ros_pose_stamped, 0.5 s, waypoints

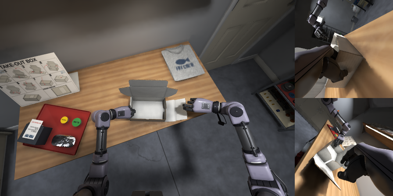R 417 -245 149, 37 36 -86, -6 93 36, 25, tips 15 27 125, 22 67 126, 5 67 125, -11 40 65, -27 38 59. L 419 117 40, 50 -23 -83, 14 97 -19, 3, tips 14 -39 122, 21 -58 124, 5 -57 125, -12 -44 56, -28 -40 51. Base. Head 0 69. Camera 217 0 808, 37 0 -93, 0 -100 0
right_pose: {position: {x: 0.4172, y: -0.2449, z: 0.1486}, orientation: {x: 0.003, y: 0.964, z: 0.188, w: 0.189}}
right_gripper: {position: 0.0249}
right_thumb: {thumb_x: 0.0151, thumb_y: 0.0270, thumb_z: 0.1247}
right_index: {index_x: 0.0223, index_y: 0.0672, index_z: 0.1255}
right_middle: {middle_x: 0.0050, middle_y: 0.0666, middle_z: 0.1248}
right_ring: {ring_x: -0.0113, ring_y: 0.0399, ring_z: 0.0655}
right_little: {little_x: -0.0270, little_y: 0.0375, little_z: 0.0593}
left_pose: {position: {x: 0.4188, y: 0.1174, z: 0.0400}, orientation: {x: 0.043, y: 0.957, z: -0.111, w: 0.265}}
left_gripper: {position: 0.0034}
left_thumb: {thumb_x: 0.0135, thumb_y: -0.0391, thumb_z: 0.1224}
left_index: {index_x: 0.0214, index_y: -0.0576, index_z: 0.1243}
left_middle: {middle_x: 0.0050, middle_y: -0.0573, middle_z: 0.1247}
left_ring: {ring_x: -0.0119, ring_y: -0.0438, ring_z: 0.0556}
left_little: {little_x: -0.0277, little_y: -0.0398, little_z: 0.0511}
base: {forward: 0.0000, left: 0.0000, turn_left: 0.000}
head: {pan: 0.000, tilt: 1.198}

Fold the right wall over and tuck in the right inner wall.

right_pose: {position: {x: 0.4085, y: -0.3047, z: 0.0808}, orientation: {x: 0.016, y: 0.968, z: 0.251, w: 0.022}}
right_thumb: {thumb_x: 0.0152, thumb_y: 0.0270, thumb_z: 0.1247}
right_index: {index_x: 0.0221, index_y: 0.0671, index_z: 0.1257}
right_middle: {middle_x: 0.0050, middle_y: 0.0662, middle_z: 0.1248}
right_ring: {ring_x: -0.0116, ring_y: 0.0396, ring_z: 0.0648}
right_little: {little_x: -0.0275, little_y: 0.0382, little_z: 0.0592}
left_pose: {position: {x: 0.4128, y: 0.1178, z: 0.0221}, orientation: {x: 0.044, y: 0.960, z: -0.106, w: 0.257}}
left_gripper: {position: 0.0000}
left_thumb: {thumb_x: 0.0195, thumb_y: -0.0677, thumb_z: 0.1081}
left_index: {index_x: 0.0203, index_y: -0.0437, index_z: 0.1188}
left_middle: {middle_x: 0.0050, middle_y: -0.0408, middle_z: 0.1164}
left_ring: {ring_x: -0.0118, ring_y: -0.0432, ring_z: 0.0564}
left_little: {little_x: -0.0275, little_y: -0.0401, little_z: 0.0517}
head: {pan: 0.003, tilt: 1.199}
